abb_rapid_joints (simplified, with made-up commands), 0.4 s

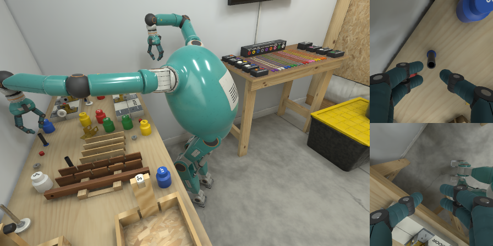R joints 132 85 -72 127 -57 98 75, 355 -200 1062, 1 0 -100, -100 1 -1, 25, tips 0 -22 145, 12 20 147, -12 20 147. L joints 108 81 -78 43 -81 96 -112, 562 581 966, 1 0 -100, -15 -99 -1, 23, tips 0 21 145, 12 -20 146, -12 -20 146. Torso joints 401. Base. Camera -387 948 1443, 36 -73 -57, -92 -40 -7
T_ROB_R: MoveAbsJ [132.3,85.0,-72.0,126.7,-56.8,97.6,74.6], v10, fine, tool0;
T_ROB_R: g_MoveTo 24.8;
T_ROB_R: Set_thumb [0.0,-21.6,145.3];
T_ROB_R: Set_index [11.5,20.3,146.7];
T_ROB_R: Set_middle [-11.5,20.3,146.7];
T_ROB_L: MoveAbsJ [107.6,81.3,-78.1,43.1,-81.4,96.0,-112.1], v10, fine, tool0;
T_ROB_L: g_MoveTo 23.5;
T_ROB_L: Set_thumb [0.0,20.8,144.9];
T_ROB_L: Set_index [11.5,-19.7,146.3];
T_ROB_L: Set_middle [-11.5,-19.7,146.3];
Set_torso [400.9];
Set_base [0.0,0.0,0.0];

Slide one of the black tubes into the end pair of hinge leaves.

T_ROB_R: MoveAbsJ [132.3,85.1,-72.0,126.7,-56.8,97.6,74.6], v10, fine, tool0;
T_ROB_R: g_MoveTo 24.5;
T_ROB_R: Set_thumb [0.0,-21.4,145.1];
T_ROB_R: Set_index [11.5,20.1,146.9];
T_ROB_R: Set_middle [-11.5,20.1,146.9];
T_ROB_L: MoveAbsJ [104.2,81.1,-77.8,45.0,-80.5,92.8,-110.8], v80, fine, tool0;
T_ROB_L: g_MoveTo 24.3;
T_ROB_L: Set_thumb [0.0,21.5,145.3];
T_ROB_L: Set_index [11.5,-20.4,146.7];
T_ROB_L: Set_middle [-11.5,-19.6,146.7];
Set_base [-0.1,-0.1,0.0];
